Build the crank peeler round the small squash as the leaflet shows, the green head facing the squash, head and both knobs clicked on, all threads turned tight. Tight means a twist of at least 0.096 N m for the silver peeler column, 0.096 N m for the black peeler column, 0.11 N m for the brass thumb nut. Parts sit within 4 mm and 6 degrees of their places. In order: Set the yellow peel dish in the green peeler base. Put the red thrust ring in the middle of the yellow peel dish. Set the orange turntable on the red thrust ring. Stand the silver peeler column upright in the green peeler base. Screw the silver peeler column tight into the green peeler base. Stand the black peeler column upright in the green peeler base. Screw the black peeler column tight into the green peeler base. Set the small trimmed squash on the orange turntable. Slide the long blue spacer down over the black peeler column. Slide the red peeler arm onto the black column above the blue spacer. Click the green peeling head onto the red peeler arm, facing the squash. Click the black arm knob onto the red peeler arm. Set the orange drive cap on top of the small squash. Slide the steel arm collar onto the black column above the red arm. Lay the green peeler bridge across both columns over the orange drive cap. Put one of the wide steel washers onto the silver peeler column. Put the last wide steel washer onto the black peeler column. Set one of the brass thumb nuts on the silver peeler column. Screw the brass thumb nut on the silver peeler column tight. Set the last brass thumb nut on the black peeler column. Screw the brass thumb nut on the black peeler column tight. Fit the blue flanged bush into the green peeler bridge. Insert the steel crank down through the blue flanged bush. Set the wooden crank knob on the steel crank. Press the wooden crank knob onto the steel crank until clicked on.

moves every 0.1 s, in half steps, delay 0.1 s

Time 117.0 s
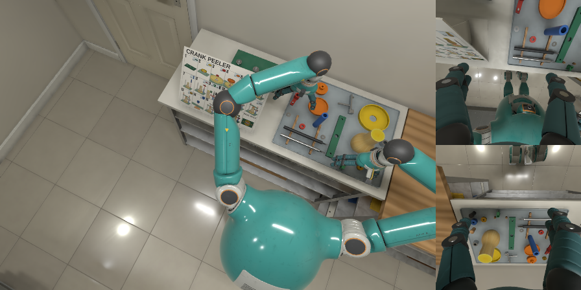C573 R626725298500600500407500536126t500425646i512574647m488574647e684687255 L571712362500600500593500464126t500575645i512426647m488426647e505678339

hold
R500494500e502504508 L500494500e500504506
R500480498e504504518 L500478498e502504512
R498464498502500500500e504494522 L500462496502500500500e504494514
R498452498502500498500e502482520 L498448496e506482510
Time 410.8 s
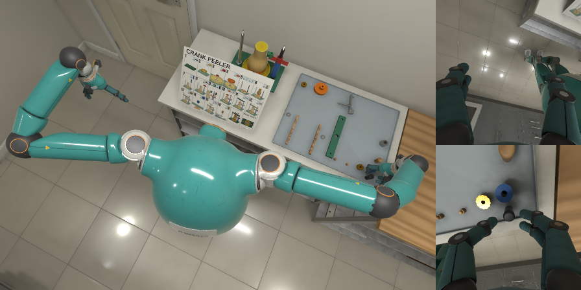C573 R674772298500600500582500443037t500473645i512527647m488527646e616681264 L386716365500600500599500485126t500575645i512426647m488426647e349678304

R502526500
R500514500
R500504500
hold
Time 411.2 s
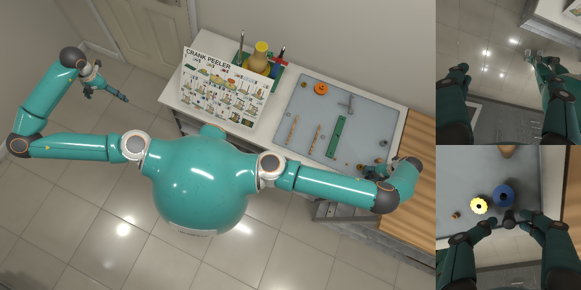C573 R674776298500600500582500443037t500473645i512527647m488527646e617682266 L386716365500600500599500485126t500575645i512426647m488426647e349678304

hold
R500500500t500503500i500496500m500496500
Rt500504500i500495500
Ri500495500m500496500
Rt500504500i500495500m500496500
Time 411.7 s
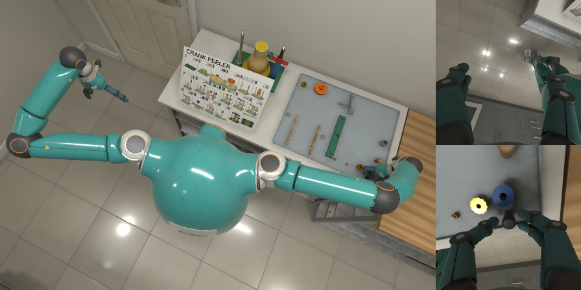C573 R674776298500600500582500443031t500475645i512523647m488524646e617682266 L386716365500600500599500485126t500575645i512426647m488426647e349678304

Rt500504500i500495500m500496500
Rt500504500i500495500m500496500
Rt500504500i500495500m500496500
Rt500504500i500495500m500496500
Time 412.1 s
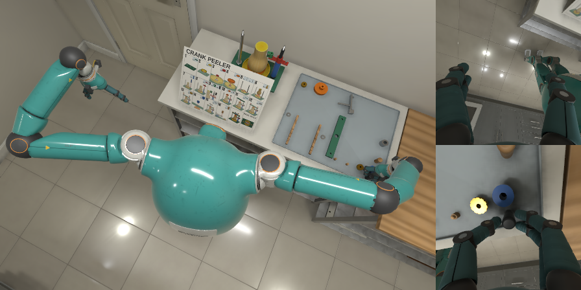C573 R674776298500600500582500443022t500480645i512518647m488519646e617682266 L386716365500600500599500485126t500575645i512426647m488426647e349678304

Rt500504500i500495500m500496500
Rt500504500i500495500m500496500
Rt500499500i500500499m500496500
Ri500500499m500495500
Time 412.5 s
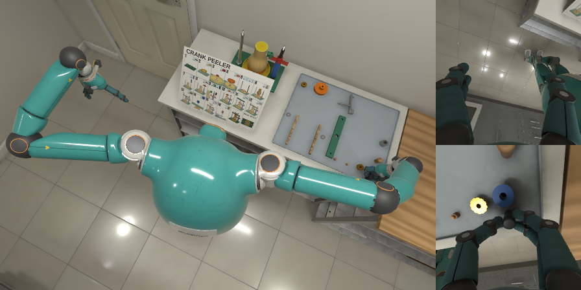C573 R674776298500600500582500443015t500483646i512515647m488515647e617682266 L386716365500600500599500485126t500575645i512426647m488426647e349678304

Rt500503499i500496499m500499500
Rt500511497i500491498m500496498
R500496500
R500476500t500511496i500491497m500494497e494502484
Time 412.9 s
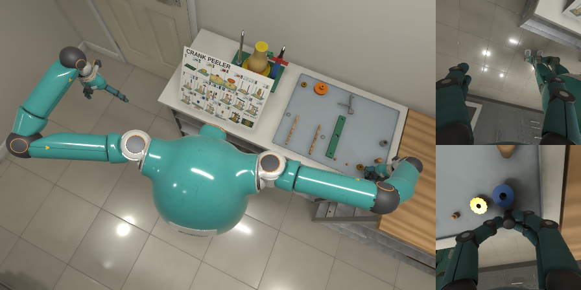C573 R674776298500600500582500443014t500483645i512514647m488514646e617682266 L386716365500600500599500485126t500575645i512426647m488426647e349678304

R498452500t500511496i500490496m500493497
R498442500i500489496m500492497
R498442500
R498456500
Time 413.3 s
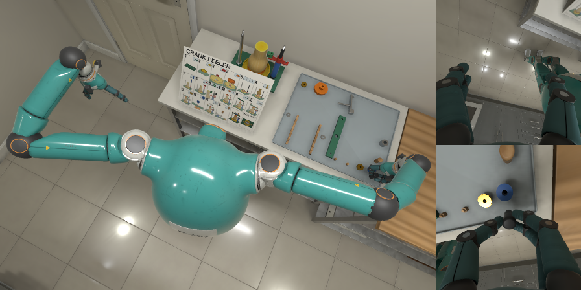C573 R674766298500600500582500443013t500484645i512514647m488514646e615681262 L386716365500600500599500485126t500575645i512426647m488426647e349679304

R498472500
R500488500
hold
hold
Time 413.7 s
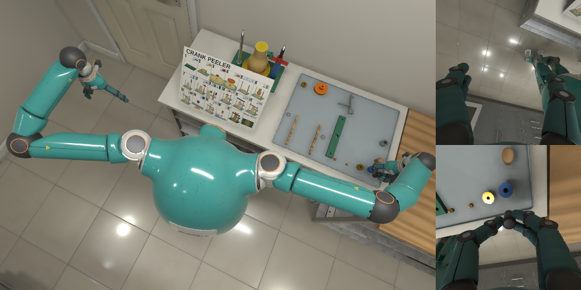C573 R674761298500600500582500443013t500484645i512514647m488514646e614680260 L386716365500600500599500485126t500575645i512426647m488426647e349678304

R500500500
B500500501
B499498510
B497494527
B496489545
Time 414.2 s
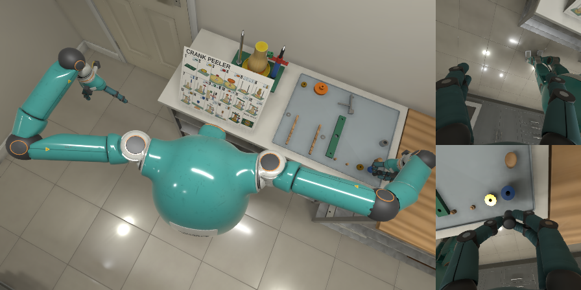C573 R674760305500600500584500446013t500484645i512514647m488514646e616680264 L384716361500600499599500488126t500575645i512426647m488426647e350678299

B495486556
B494485560
B494487556
B496490544
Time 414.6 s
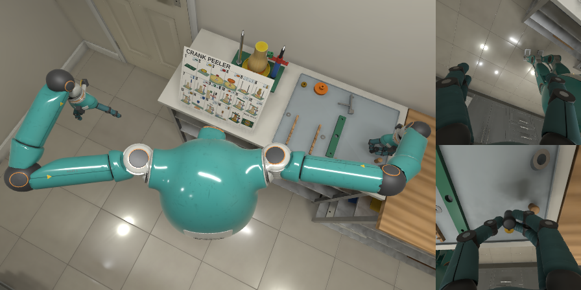C573 R676761331500600500591500459013t500484645i512514647m488514646e623680279 L380716342500600500600500503126t500575645i512426647m488426647e354679279

B498494526
hold
hold
hold
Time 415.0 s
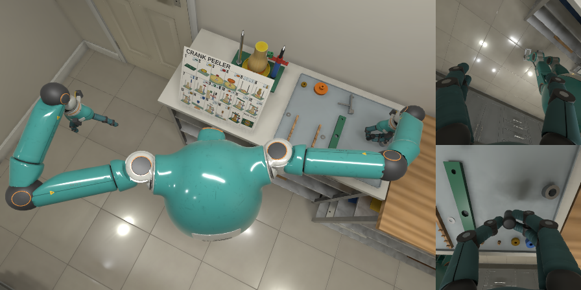C573 R675761342500600500594500465013t500484645i512514647m488514646e626680290 L379716334500600500599500510126t500575645i512426647m488426647e359679265

hold
hold
Ri500488495m500494498
hold
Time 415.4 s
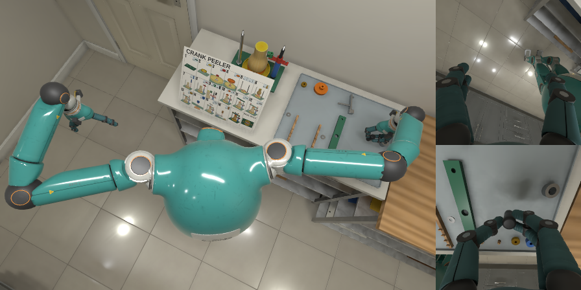C573 R675761342500600500594500465013t500484645i512514647m488514646e626680290 L379716334500600500600500510126t500575645i512426647m488426647e359678266

hold
R488496510500504500500
R474492520500510500500
R456488536500518500500
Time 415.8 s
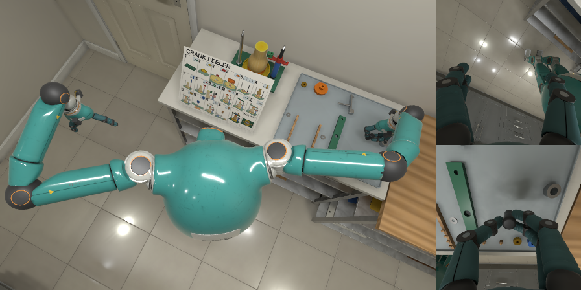C573 R673760344500600500593500463013t500484645i512514647m488514646e626679290 L379716334500600500600500510126t500575645i512426647m488426647e359678266

R440484550500524500500
R428480560498528500500
R422476566498532502500
R420476568500534502500
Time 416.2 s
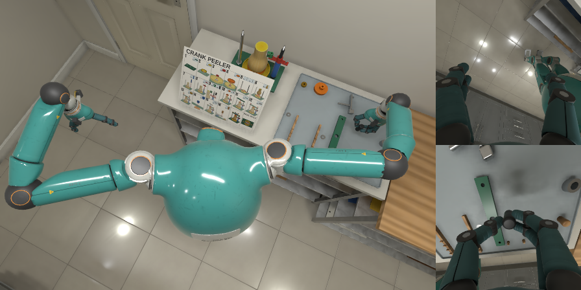C573 R659756355501600500585499447013t500484645i512514647m488514646e625677291 L379716334500600500600500510126t500575645i512426647m488426647e359678266

R418476570500534500500
R418478568500532500500e506508534
R420478568500532502500
R420476568500534502500
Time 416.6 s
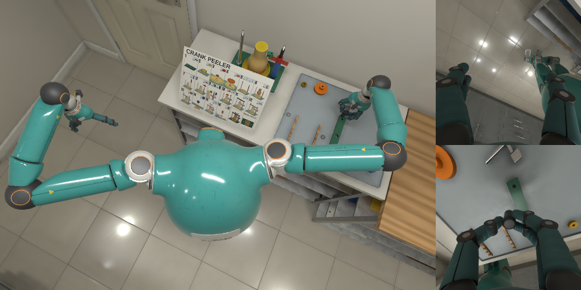C573 R641751370501600500569500427013t500484645i512514647m488514646e626677297 L379716334500600500600500510126t500575645i512426647m488426647e359678266

R418476566498534500500
R418476568500534500500
R420476568500534502500
R418476568500534502500
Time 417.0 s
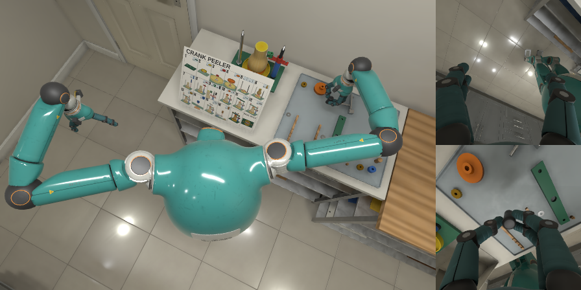C573 R624746385500600500548500412013t500484645i512514647m488514646e626679309 L379716334500600500600500510126t500575645i512426647m488426647e359678266

R418476568500534500500
R420478570500534500500
R420478570500534500500
R420476568500532500500
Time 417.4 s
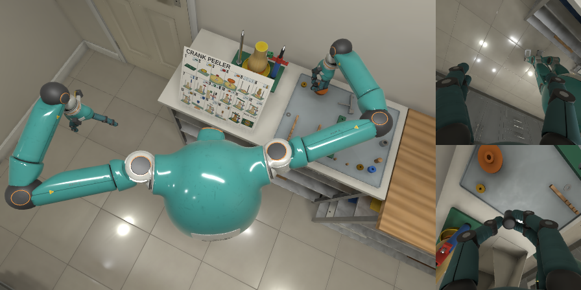C573 R606741400500600500525500403013t500484645i512514647m488514646e624681325 L379716334500600500600500510126t500575645i512426647m488426647e359678266

R420476568500532500500e462496582
R422478566500532500500
R428478560500530500500
R438482550500526500500
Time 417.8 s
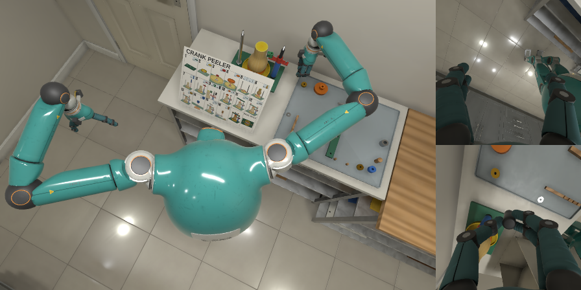C573 R588736415500600500501500400013t500484645i512514647m488514646e616681343 L379716334500600500600500510126t500575645i512426647m488426647e359679266

R452486540500520500500
R468492526502512500500
R480494516502508500500
R488496510
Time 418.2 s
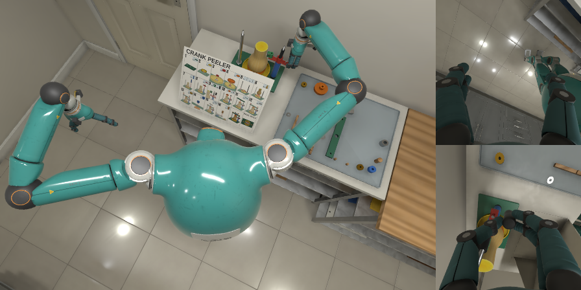C573 R579733422500600500488500401013t500484645i512514647m488514646e608680353 L379716334500600500600500510126t500575645i512426647m488426647e359679266

R492498508500504500500
R494498506
R494498506500502500500
R496498504
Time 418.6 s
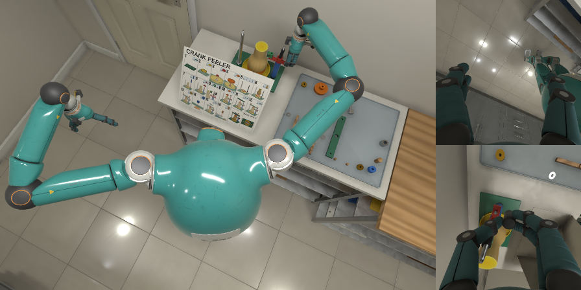C573 R577733424500600500485500401013t500484645i512514647m488514646e606680355 L379716334500600500600500510126t500575645i512426647m488426647e359679266

hold
hold
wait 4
R502502520498502498500
R506504538
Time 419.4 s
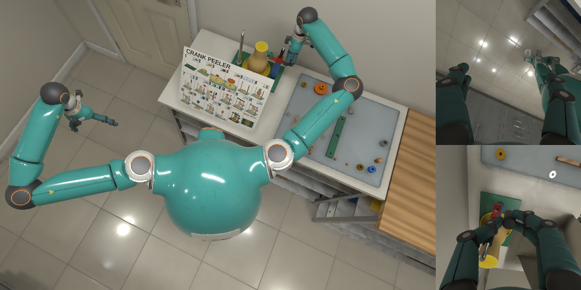C573 R577733425500600500485500401013t500484645i512514647m488514646e606680356 L379716334500600500600500510126t500575645i512426647m488426647e359679266

R504510534500500498500
R504512520
R502508510
R502504504
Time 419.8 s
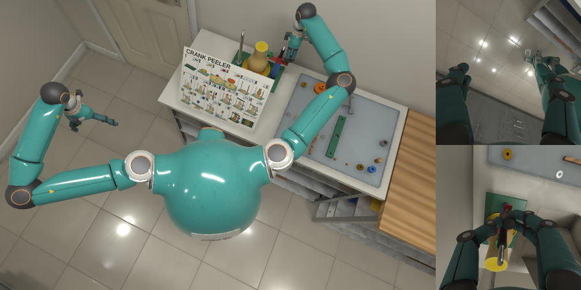C573 R578734431502600499484499401013t500484645i512514647m488514646e602682361 L379716335500600500600500510126t500575645i512426647m488426647e359679266

hold
hold
hold
R500500500i500487495m500495499
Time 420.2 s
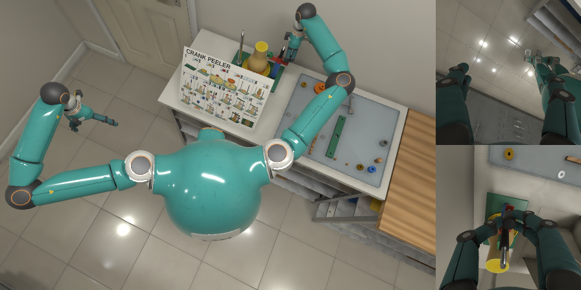C573 R578735432502600499484500401013t500484645i512514647m488514646e601682361 L379716334500600500600500510126t500575645i512426647m488426647e359679266

R500504500498500498500
R500506500
R500506500
R500506500
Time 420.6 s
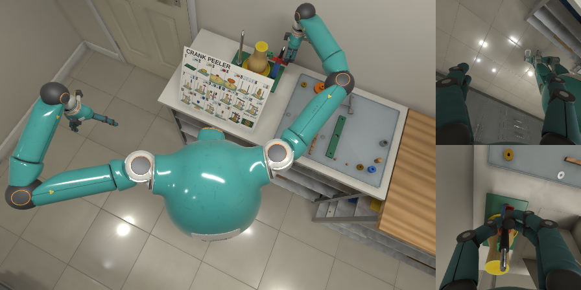C573 R578736431502600499484499401013t500484645i512514647m488514647e601682362 L379716334500600500600500510126t500575645i512426647m488426647e359679266

R500508500t500511496i500486494m500493498
R500508500
R500508500t500512496
R500506500t500513495
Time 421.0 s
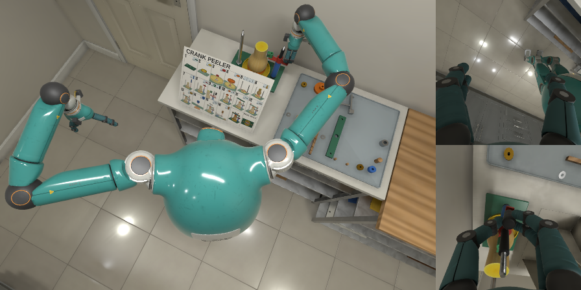C573 R578738432502600499484499401013t500484645i512513646m488513647e601683362 L379716334500600500600500510126t500575645i512426647m488426647e359679266

R500504500
R500504500
R500504500
hold
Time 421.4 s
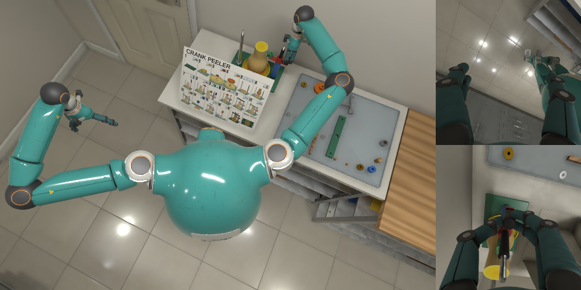C573 R578739431502600499484499401012t500484645i512513646m488513647e601683362 L379716334500600500600500510126t500575645i512426647m488426647e359679266

hold
Rt500515494i500484493m500491497
Rt500523488i500478489m500485493
Rt500524488i500477489m500484493
R502500502500494500500t500524488m500484493
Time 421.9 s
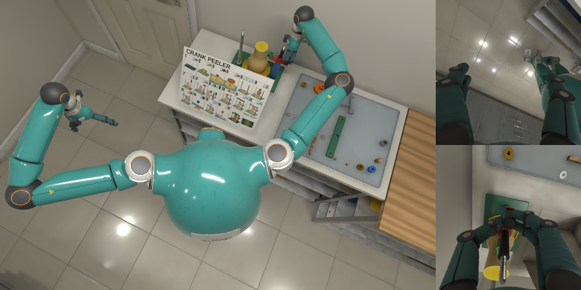C573 R578739431502600499484499401011t500485645i512513646m488513646e601683362 L379716334500600500600500510126t500575645i512426647m488426647e359679266

R502500502500490500500t500521490i500478490m500486494
R500502502t500520491i500479490m500487495
hold
R500504500
